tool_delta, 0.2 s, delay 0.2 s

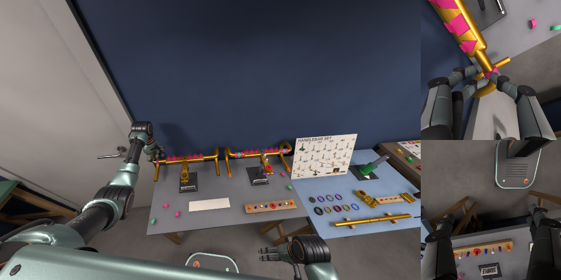R 285 749 41, -2 100 -1, -100 -2 5, 126, tips 0 -75 146, 12 74 147, -12 74 147. L -309 666 473, 0 100 0, -44 0 -90, 13, tips 0 7 144, 12 -33 147, -12 -13 146. Base. Head 6 47. Camera 1693, 0 73 68, 100 0 0

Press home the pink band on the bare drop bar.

R500500500i500500500m500500500 L500500505500500500494t500499500i500500500m500509498
